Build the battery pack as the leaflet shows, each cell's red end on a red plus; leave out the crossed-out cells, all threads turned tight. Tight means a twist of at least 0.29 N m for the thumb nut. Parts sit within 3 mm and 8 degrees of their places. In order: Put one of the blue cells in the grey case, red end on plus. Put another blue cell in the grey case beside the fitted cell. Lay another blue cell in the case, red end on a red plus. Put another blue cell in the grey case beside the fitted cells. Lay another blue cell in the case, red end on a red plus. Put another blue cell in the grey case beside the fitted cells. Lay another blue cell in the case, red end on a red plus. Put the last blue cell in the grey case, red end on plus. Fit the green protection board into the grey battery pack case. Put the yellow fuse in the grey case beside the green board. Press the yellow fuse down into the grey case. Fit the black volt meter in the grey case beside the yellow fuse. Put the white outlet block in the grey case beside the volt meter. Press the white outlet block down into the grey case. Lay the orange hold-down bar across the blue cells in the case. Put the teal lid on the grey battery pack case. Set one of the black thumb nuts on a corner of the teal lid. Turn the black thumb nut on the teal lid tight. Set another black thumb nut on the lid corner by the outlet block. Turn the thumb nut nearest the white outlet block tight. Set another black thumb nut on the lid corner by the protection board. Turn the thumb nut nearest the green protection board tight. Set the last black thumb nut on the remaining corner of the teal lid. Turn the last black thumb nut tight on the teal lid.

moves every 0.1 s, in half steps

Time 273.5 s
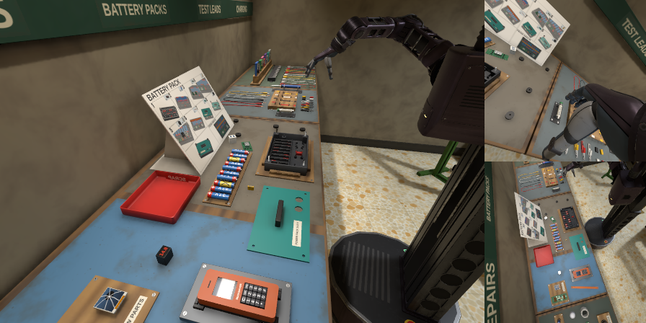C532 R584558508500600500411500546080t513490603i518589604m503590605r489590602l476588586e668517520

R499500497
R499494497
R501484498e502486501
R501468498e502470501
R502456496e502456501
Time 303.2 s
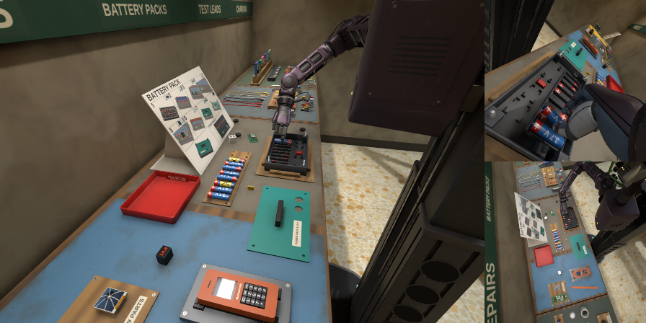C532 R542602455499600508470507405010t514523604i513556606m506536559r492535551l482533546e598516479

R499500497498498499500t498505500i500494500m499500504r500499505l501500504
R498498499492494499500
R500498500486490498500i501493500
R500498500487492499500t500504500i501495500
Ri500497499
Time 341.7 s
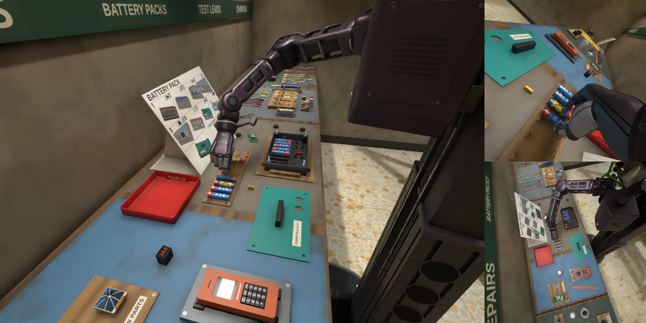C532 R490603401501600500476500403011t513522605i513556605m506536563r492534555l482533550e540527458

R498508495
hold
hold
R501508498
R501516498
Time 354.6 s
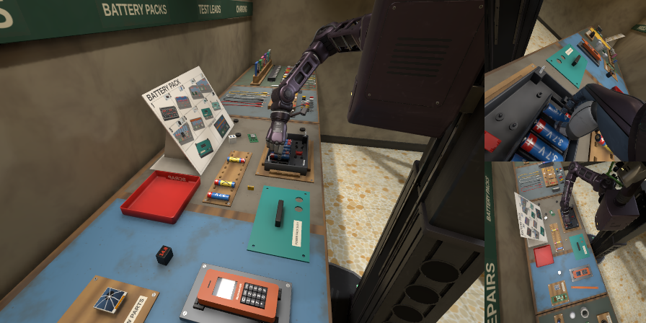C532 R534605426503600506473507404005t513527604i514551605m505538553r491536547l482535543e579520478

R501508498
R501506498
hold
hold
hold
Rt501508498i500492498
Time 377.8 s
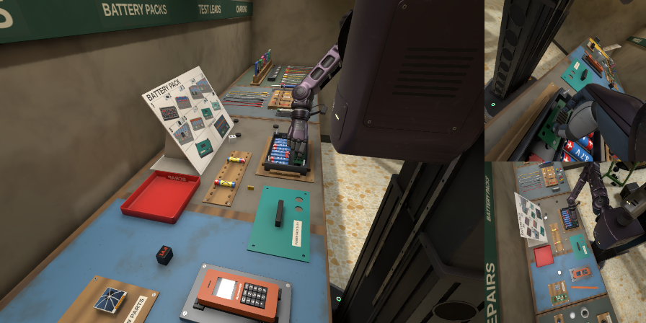C532 R551603424500600500475500403012t514522604i513555605m506538553r491536547l482535543e595508451

hold
hold
R499502497502498501500
R498504499503494499500
R498508499502492496500
R498510499
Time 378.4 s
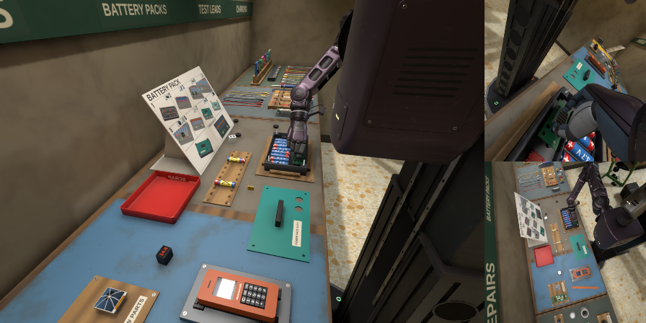C532 R550604424501600501479501402012t514522604i513555605m506538553r491536547l482535543e593509452

R498512499t500514496
R498510499e485500509
R499510497e484500506
Re491500505
R499502497
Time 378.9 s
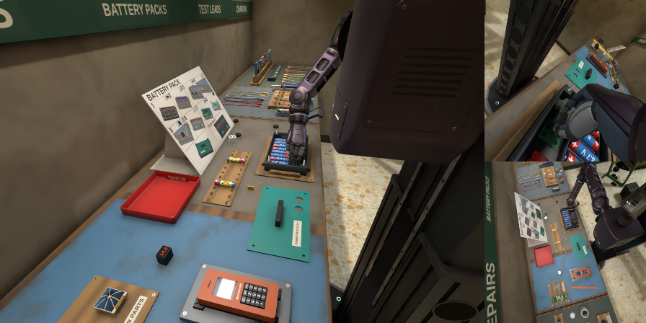C532 R551606424502600501479501402012t513522604i513555605m506538553r491536547l482535543e590509453

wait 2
Rt500508498i501493498
R498498499t500501500i500499500
R498496499t500498500i500502500
R498490499t500496500i500504500
R499474497
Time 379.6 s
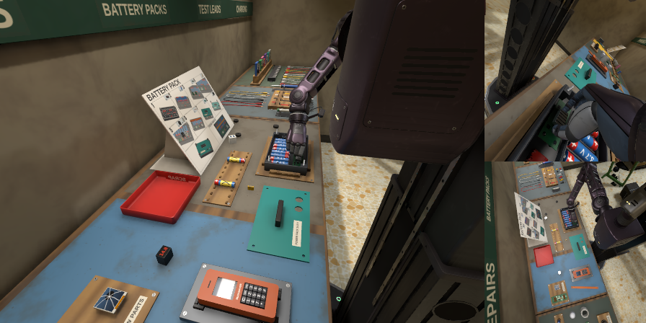C532 R550606424501600501479501402016t513519604i512558605m506538553r491536547l482535543e591509453

R499458497
R499448497i500502500m500499504r500499504l500499503
R499450497m500500505r500499503
R499468497m499500505r500498505l501498503
R498488499m499500505r500499504l501499504
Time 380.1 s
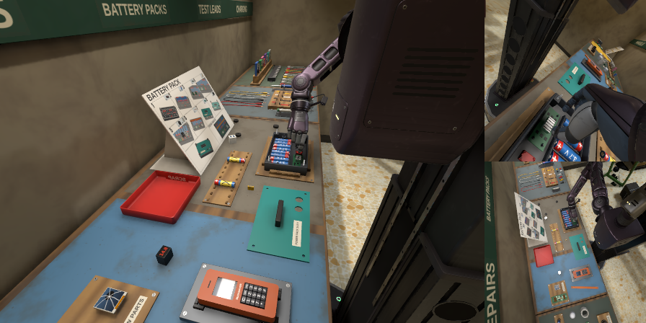C532 R551595424501600501479501402019t513517604i512561605m506538557r491535551l482533546e598504449

R498498499r500499504
Rm500499503r500500502
Rm500500501r500500501
Rt500497501i501504501m500500504
Rt500489502i501513502m499503518
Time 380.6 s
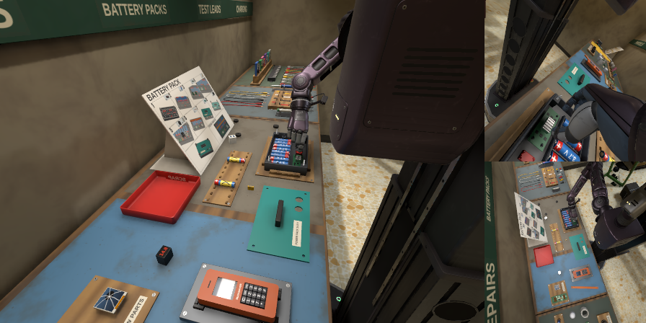C532 R551594424501600501479501402022t513515605i513564606m505537564r491534555l482533549e598504449

Rt500480500i503519501m499519536
Rt500477498i505521498m500546538r500500501
Rt500483497i504515497m501545524l500500501
Ri504508498m501534507
hold
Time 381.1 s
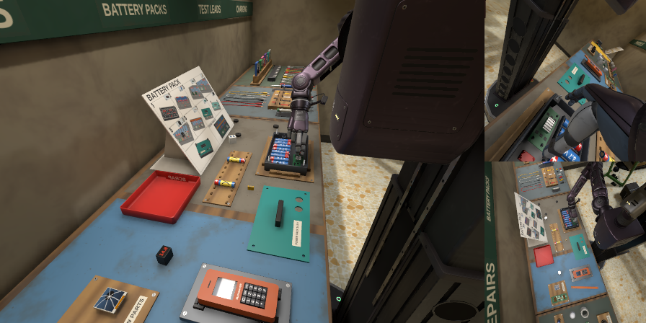C532 R550595424501600501479501402080t513491603i518589604m505584606r491534555l482533550e598504449

hold
hold
R485496489t500509501i500495501m500495499
R472494479t500517501i500488501m500489499
R466492472499500502500t500516501i500487501m500488500
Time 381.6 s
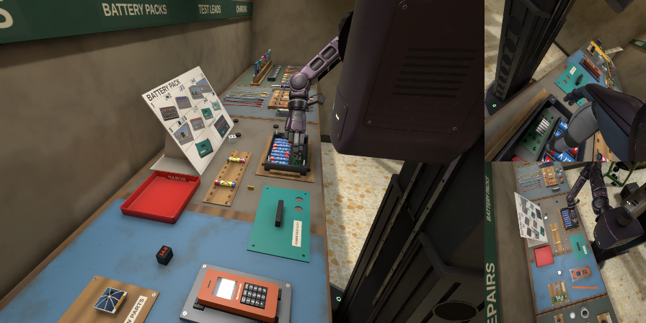C532 R547594421501600501479501402066t513502604i520580606m505581605r491534556l482533550e597505450

R465494471t500514501i500489500m500487501
R458496466497500501500t500513500i500489500m500488500
R451498463t500512500i500489500m500488500
R448498459497502501500t500511500i500489500m500488500
R447500457t500509500i500488500m500488500
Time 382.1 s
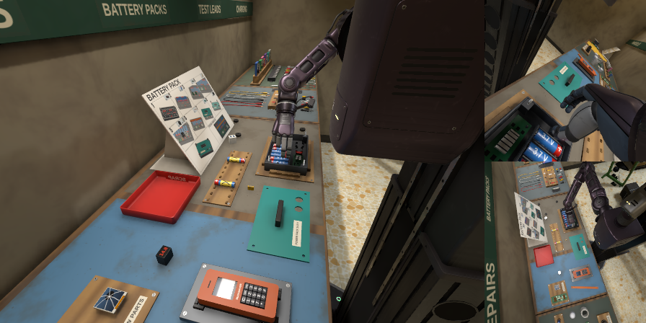C532 R537593413501600499478499402033t513518605i520564606m505564605r491534556l482533550e587508454

R447500457t500501500i500498500m500499500
R447498457497500501500t500507498i500495499m500496499r500500499l500500499
R447498457t500501499m500498499r501500500l501500500
R446500459t500506499i500494499m500494499r500500499l500500499
R446500459499500502500t501509498i500494499m500494499r500500497l501500498
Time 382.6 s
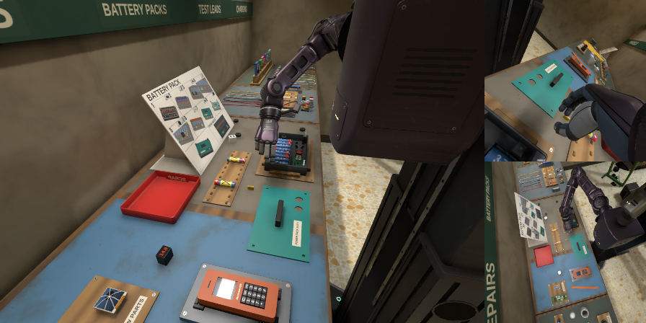C532 R522593402500600498478498402016t513526603i520555605m505555604r492534555l482533549e572515457

R448502459497502501500t500499500i500501500m500501500r499500500l500500501
R452506461497502501500t500503500i500499500m500499500r499500500l500501500
R457514463t500497501i500501501m500500501r500500502l500500501e442516498
R464520469499500502500t500504499i500497499m500496499r500500499l500500499
R468524473t500496501i500500501m500500501r500500501l500500501
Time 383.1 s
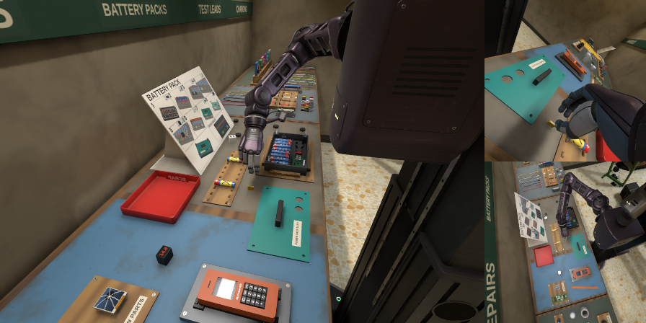C532 R510596393499600496478496403011t513529603i520553604m505553604r491534554l482533549e556520457

R478528481499500502500r500500501
R488530488
R494530493499500502500
R496530494
R497518497
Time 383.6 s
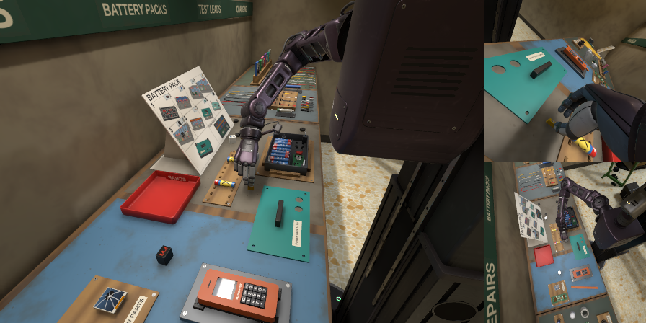C532 R507604391499600495477495403016t513525604i520554606m505554606r491534556l482533550e550525455

hold
R501500498
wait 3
R502498496
R503498497
hold
hold
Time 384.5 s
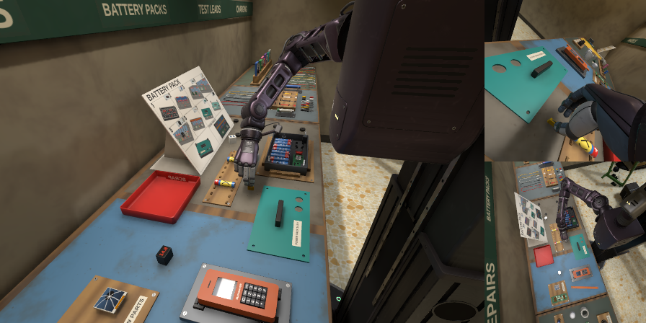C532 R508604391498600495478495403016t513525604i520554606m505554606r491534556l482533550e550525455

hold
R499510497498496499500
R500518496498492499500
R500522496
R501522498
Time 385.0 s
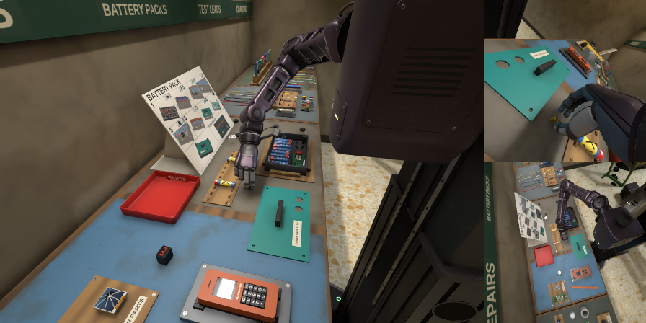C532 R508608390499600494481494402016t513525604i520554606m505554606r491534556l482533550e548527454

R501518498
R501514498
hold
hold
hold
Rt500505500i500493499m500494499
